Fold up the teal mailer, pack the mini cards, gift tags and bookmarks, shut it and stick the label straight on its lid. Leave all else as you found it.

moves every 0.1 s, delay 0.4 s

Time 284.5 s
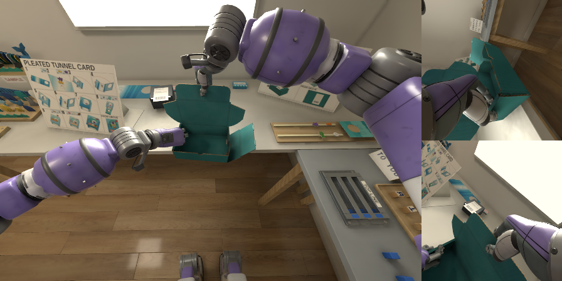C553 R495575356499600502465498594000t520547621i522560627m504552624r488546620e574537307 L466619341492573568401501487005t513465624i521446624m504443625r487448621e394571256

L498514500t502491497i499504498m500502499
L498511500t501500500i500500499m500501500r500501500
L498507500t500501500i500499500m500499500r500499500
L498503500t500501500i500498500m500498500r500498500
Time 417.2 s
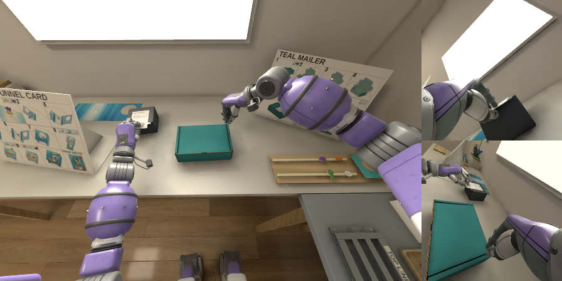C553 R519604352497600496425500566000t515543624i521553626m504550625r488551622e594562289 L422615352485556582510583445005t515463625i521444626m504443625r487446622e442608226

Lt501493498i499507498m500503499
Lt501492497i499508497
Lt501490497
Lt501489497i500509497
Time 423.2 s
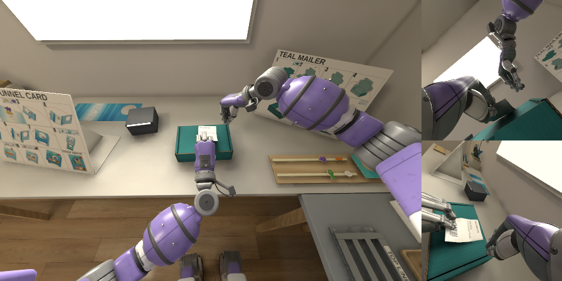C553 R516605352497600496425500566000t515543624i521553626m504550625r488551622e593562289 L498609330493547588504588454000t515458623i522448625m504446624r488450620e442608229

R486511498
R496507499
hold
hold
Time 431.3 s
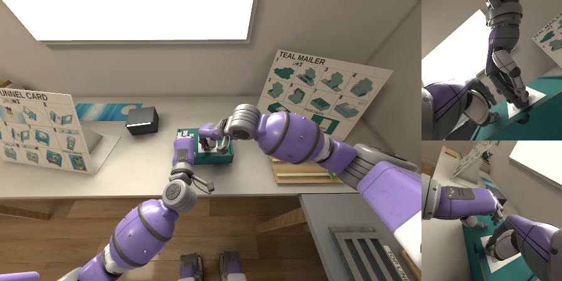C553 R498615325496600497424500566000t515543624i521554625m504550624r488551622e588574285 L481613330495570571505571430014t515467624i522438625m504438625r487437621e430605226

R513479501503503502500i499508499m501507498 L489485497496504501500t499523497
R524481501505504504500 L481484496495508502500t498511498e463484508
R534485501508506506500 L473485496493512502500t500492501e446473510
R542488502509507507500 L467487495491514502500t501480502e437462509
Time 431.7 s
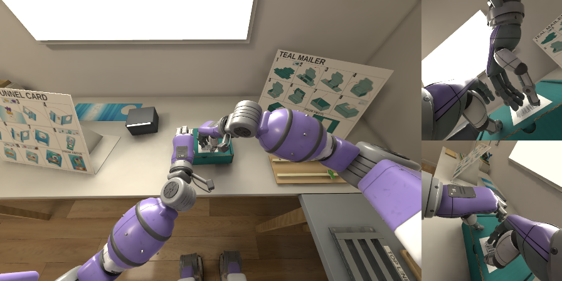C553 R498611325497600496424500566034t515523625i522571626m503572627r487573623e589572285 L481609330495570571505571430051t516489625i521423626m504423626r487422621e430605227

R545489502510508507500 L464488494490515502500t500478502
R546489502511508507500 L464488494490516502500t499485501
R546489501511508507500 L464489494489516502500t499492500
R546490502510508507500 L465490495489515502500
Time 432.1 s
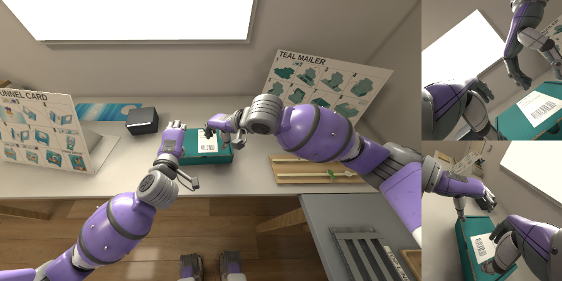C553 R507603326491600504429491570050t515514625i521579625m504579625r487580622e599569280 L474602328501576565496565424072t516508622i521421626m504421625r487420621e415599230

R542491502509508506500 L467491495490514501500
R534493501508506505500 L472492496492511501500
R523495500505504504500 L480494497494508501500
R513498500503502502500 L489497499496504500500
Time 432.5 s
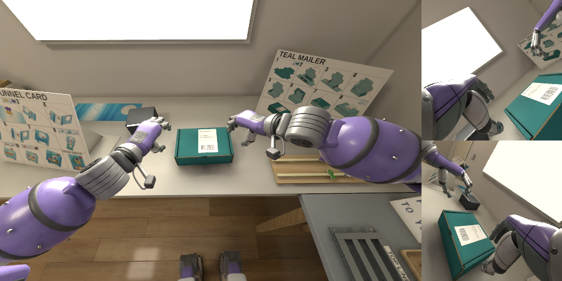C553 R526598327482596521439472574050t515514625i521579625m504579625r487580622e616560262 L459598325512584552476553419051t515487624i521421626m504421625r487420621e389575231

R506500501 L495499500
hold
hold
hold
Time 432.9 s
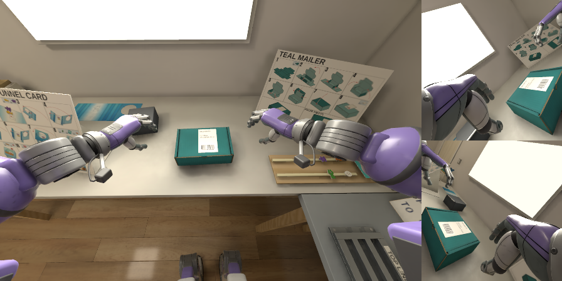C553 R540594328477591533449459576050t515514625i521579625m504579625r487580622e624548250 L448594323518590540461543419050t515486624i521421626m504421625r487420621e378550230

hold
hold
hold
hold
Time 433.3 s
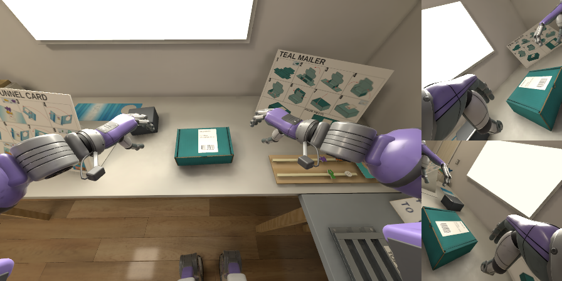C553 R542594328477591535449458575050t515514625i521579625m504579625r487580622e625546249 L447594322519591538460542419050t515486624i521421626m504421625r487420621e378548230

hold
hold
hold
hold
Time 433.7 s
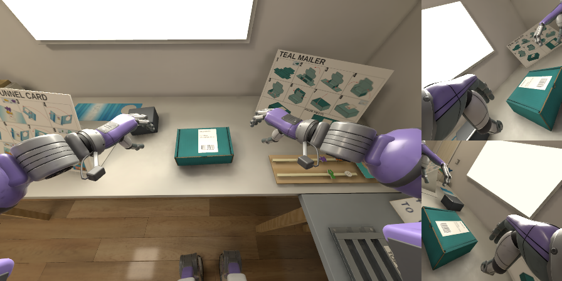C553 R542594328477591535449458575050t515514625i521579625m504579625r487580622e625546249 L447594322519591538460542418050t515486624i521421626m504421625r487420621e378548230

hold
hold
hold
hold
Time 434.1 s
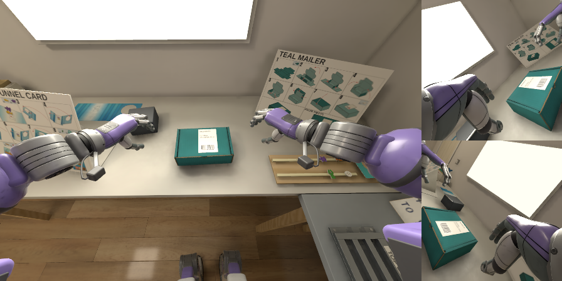C553 R542594328477591535449458575050t515514625i521579625m504579625r487580622e625546249 L447594322519591538460542418050t515486624i521421626m504421625r487420621e378548230

done
